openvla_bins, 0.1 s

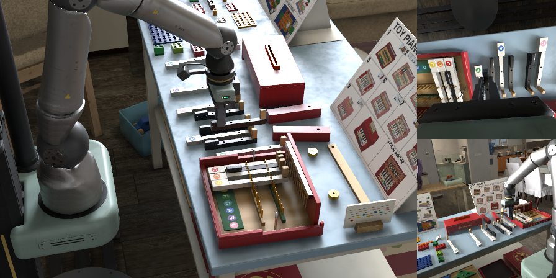R 29 -47 1580, 1 77 63, -20 -62 76, 10. Base. Camera 1059, -1 -78 -63

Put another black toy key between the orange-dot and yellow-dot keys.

133 138 113 128 128 128 0 128 128 128
